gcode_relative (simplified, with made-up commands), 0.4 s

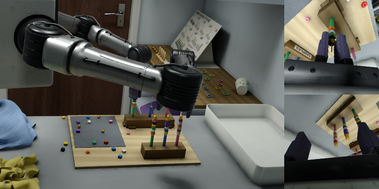R 491 -199 246, 0 0 -100, -70 71 0, 94. L 492 128 156, 0 0 -100, 82 57 0, 15. Base. Camera -179 -1295 831, 41 82 -39, 91 -40 11

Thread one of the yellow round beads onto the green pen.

T2 G91 G1 X-0.2 Y-0.3 Z-5.2 A0.0 B0.0 C-0.3 S9.3
